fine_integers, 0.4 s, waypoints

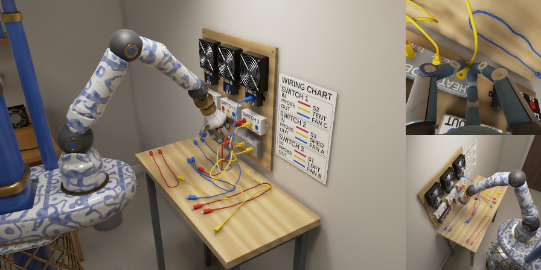R 601 101 115, 42 6 -90, -18 98 -2, 5, tips 0 -22 145, 3 1 146, -6 1 147. Base. Camera 179 -1123 771, 23 87 -44, 96 -28 -4
60119,10064,11500,-2516,26886,302,525,0,-2216,14529,335,58,14551,-617,134,14734,0,0,0

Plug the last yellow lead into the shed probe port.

61055,10414,11500,-2544,26890,354,2364,0,-67,13493,-2479,-1441,12037,2608,-1477,12006,-7,-36,0
